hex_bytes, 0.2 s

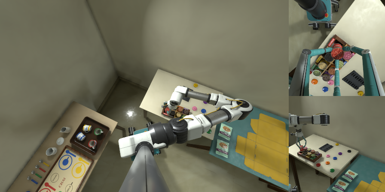R 225 1023 257, 0 100 -1, 25 1 97, 39, tips 0 -24 199, 24 14 199, -22 13 199. Base. Camera 1141, 0 93 36, 100 1 0

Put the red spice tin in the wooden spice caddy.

80B7F589C7E980A7FFDBC800800800800800800800800800800800800
